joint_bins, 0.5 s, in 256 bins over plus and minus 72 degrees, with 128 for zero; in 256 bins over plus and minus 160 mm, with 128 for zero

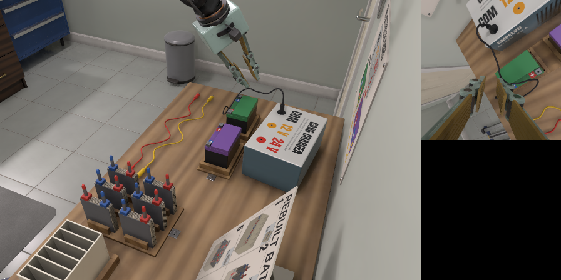R joints 33 47 106 61 -6 40, 787 -538 176, 36 -36 -86, -60 62 -51, 27. Torso joints 229. Base. Camera -142 -784 715, 71 28 -64, 38 -92 2

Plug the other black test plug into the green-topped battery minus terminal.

128 133 122 154 141 161 39 128 128 128 128
